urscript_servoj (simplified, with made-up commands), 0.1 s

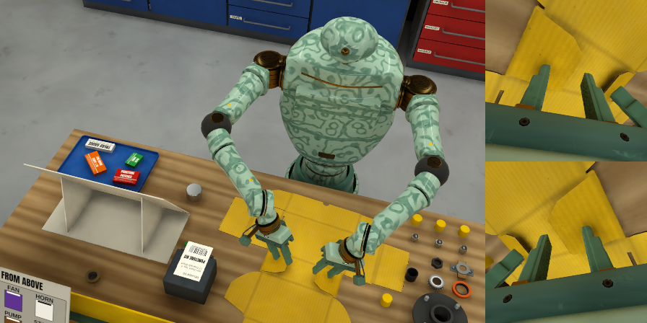R joints 100 23 -97 70 -98 69 -127, 644 -66 34, 18 39 -90, -43 -79 -43, 40. L joints 99 15 -97 53 -90 77 -157, 658 58 33, 6 -42 -90, 21 -88 43, 40. Torso joints 252. Base. Camera 1459 7 1359, -65 -16 -75, -25 97 1
right: servoj([1.7453, 0.3982, -1.6924, 1.2176, -1.7162, 1.1960, -2.2167])
right: rq_move(162)
left: servoj([1.7342, 0.2693, -1.6906, 0.9209, -1.5637, 1.3444, -2.7370])
left: rq_move(162)
set_torso([0.252])
set_base([0.000, 0.000, 0.0000])

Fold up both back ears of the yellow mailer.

right: servoj([1.8481, 0.3942, -1.7394, 1.2384, -1.7406, 1.3105, -2.2101])
left: servoj([1.8286, 0.2678, -1.7435, 0.9459, -1.6072, 1.4266, -2.7020])
